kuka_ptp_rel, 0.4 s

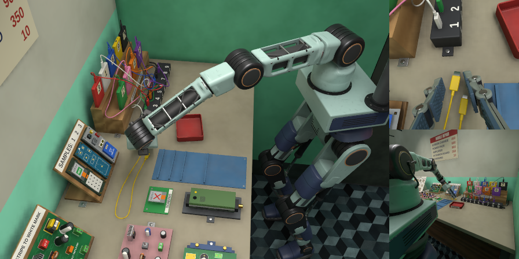R joints -15 81 -1 36 -36 79 -59, 684 3 41, -4 -62 -79, -100 6 0, 35. Torso joints 398. Base. Camera 676 949 1044, -13 -69 -71, -98 18 0

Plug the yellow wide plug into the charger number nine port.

PTP_REL {A1 0.16, A2 1.37, A3 -0.19, A4 -1.23, A5 0.03, A6 -0.32, A7 0.64}
